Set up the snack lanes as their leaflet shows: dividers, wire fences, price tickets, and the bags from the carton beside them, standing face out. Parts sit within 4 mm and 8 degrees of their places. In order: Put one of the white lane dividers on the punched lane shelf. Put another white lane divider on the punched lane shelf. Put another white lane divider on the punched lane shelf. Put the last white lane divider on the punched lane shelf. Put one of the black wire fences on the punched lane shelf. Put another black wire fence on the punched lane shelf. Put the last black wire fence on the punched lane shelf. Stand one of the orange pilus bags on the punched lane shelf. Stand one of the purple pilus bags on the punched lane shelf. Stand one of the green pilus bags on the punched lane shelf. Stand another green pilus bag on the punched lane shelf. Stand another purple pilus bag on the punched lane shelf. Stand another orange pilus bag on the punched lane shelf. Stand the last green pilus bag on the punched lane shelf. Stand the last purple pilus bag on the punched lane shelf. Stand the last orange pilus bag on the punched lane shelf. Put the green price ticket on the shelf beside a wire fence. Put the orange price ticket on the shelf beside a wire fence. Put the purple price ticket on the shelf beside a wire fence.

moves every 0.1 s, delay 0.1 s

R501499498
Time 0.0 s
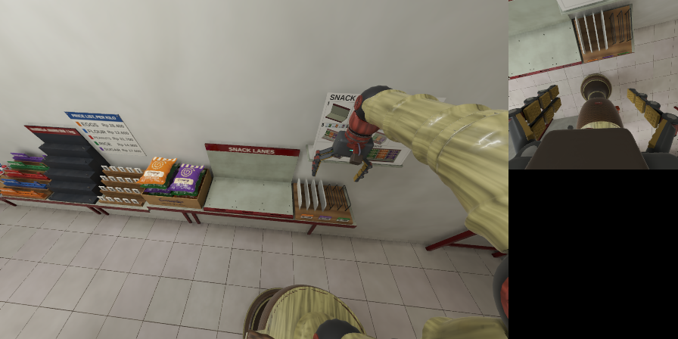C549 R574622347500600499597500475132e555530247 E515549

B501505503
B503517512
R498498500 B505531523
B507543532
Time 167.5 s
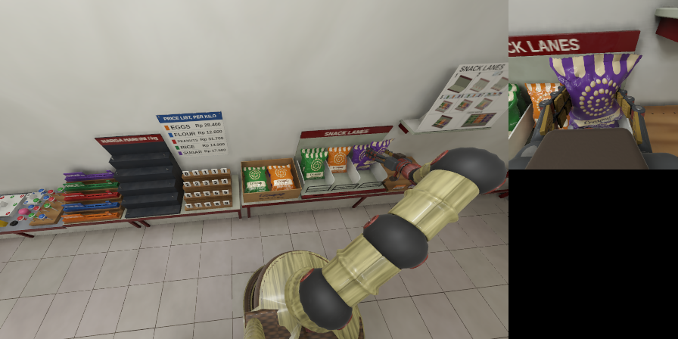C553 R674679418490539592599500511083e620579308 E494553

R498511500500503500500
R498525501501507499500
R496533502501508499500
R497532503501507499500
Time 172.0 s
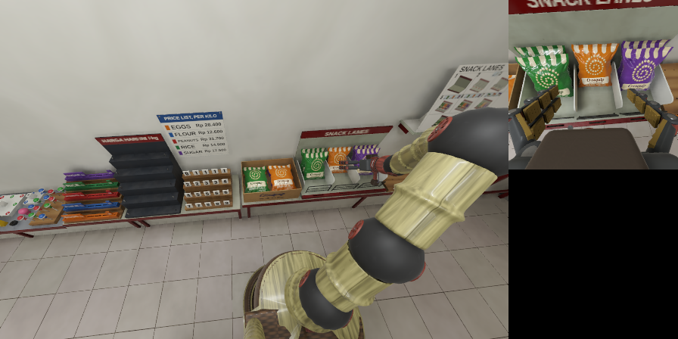C553 R634681395498577563600498506132e589548299 E494553

R447490494486498500500
R447493497486498500500
R447497499487498500500
R447500502488498500500
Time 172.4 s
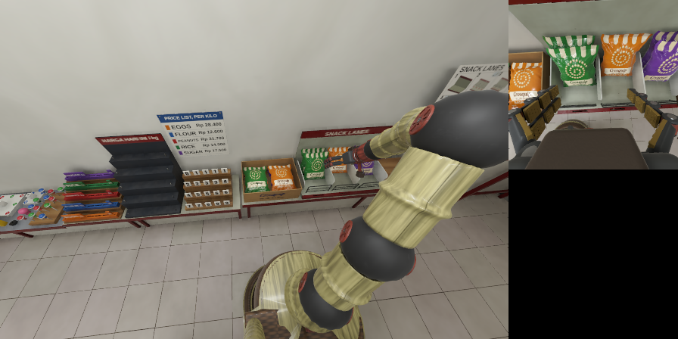C553 R610676392497590543600499509132e576541297 E494553

R447504505488499500500
R448507507489500500500
R448509509490500500500
R449510509491499500500
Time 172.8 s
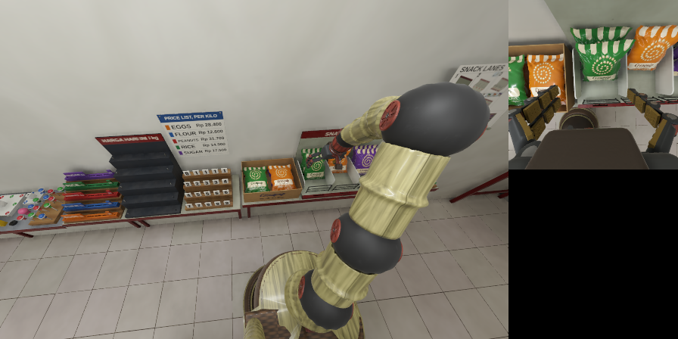C553 R590679394498596529600499510132e566541301 E494553

R449510509491499500500
R449510509491500500500
R449510509491500500500
R450511508491500500500
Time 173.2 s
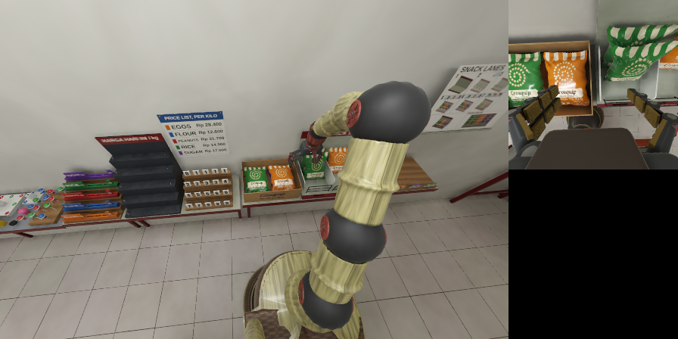C553 R566685399499599513599499510132e557545310 E494553

R452510508492500500500
R459508507493500501500
R469505505495500501500
R484502502
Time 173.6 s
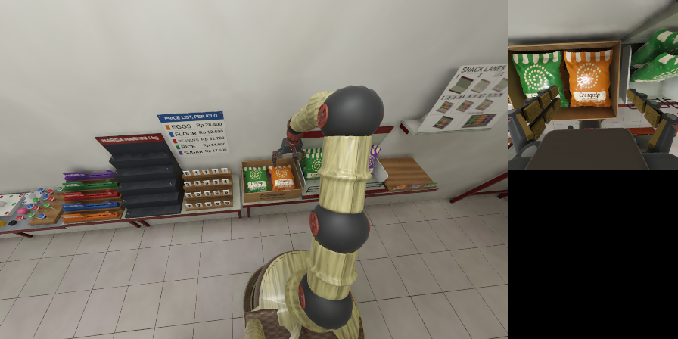C553 R547689402500600501600499510132e548551320 E494553

R496500499499500501500
hold
hold
hold
